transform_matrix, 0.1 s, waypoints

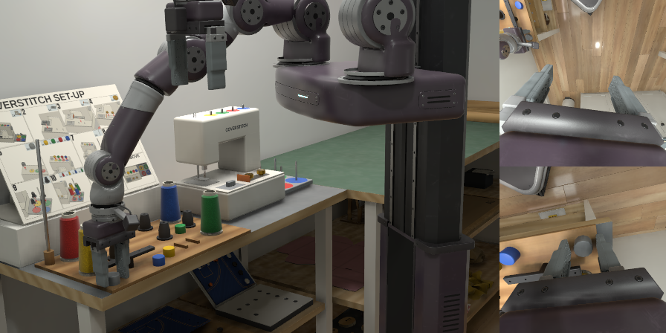R 522 -50 25, 0 0 -100, 80 60 0, 44. L 374 183 432, 0 0 -100, -40 92 0, 94. Base. Camera 582 1254 537, -26 -94 -23, -96 27 -3
right matrix: -0.599 0.800 0.003 0.522 0.800 0.599 0.002 -0.050 -0.001 0.003 -1.000 0.025; gripper: 0.044
left matrix: -0.918 -0.397 -0.002 0.374 -0.397 0.918 0.001 0.183 0.002 0.001 -1.000 0.432; gripper: 0.094
base: 0.000 0.000 0.000

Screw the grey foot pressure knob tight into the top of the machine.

right matrix: -0.588 0.809 0.005 0.523 0.809 0.588 -0.007 -0.051 -0.008 0.000 -1.000 0.026; gripper: 0.021
left matrix: -0.923 -0.385 0.002 0.374 -0.385 0.923 0.004 0.182 -0.004 0.003 -1.000 0.433
base: 0.000 -0.001 0.000
